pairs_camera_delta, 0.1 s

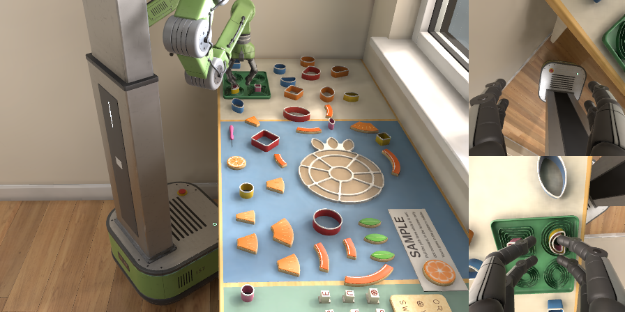R 23 -282 1671, -2 80 60, -100 -1 -1, 33, tips 19 -24 146, 18 25 147, -18 24 147, -18 -24 147. L -188 -389 1791, -2 80 59, 70 43 -57, 126, tips 18 74 147, 18 -74 147, -18 -74 147, -18 74 147. Base. Camera 825, 2 -80 -60

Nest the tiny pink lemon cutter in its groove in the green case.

R: position x=+48 y=-5 z=+5 rotation rx=+0.0 ry=+0.1 rz=-0.1 grip=+1 thumb thumb_x=+0 thumb_y=+0 thumb_z=+0 index index_x=+0 index_y=-1 index_z=+0 middle middle_x=+0 middle_y=-1 middle_z=+0 ring ring_x=+0 ring_y=+0 ring_z=+0 | L: position x=+0 y=+0 z=+0 rotation rx=-0.1 ry=-0.1 rz=+0.1 | base forward=+0 left=+0 turn_left=+0.0
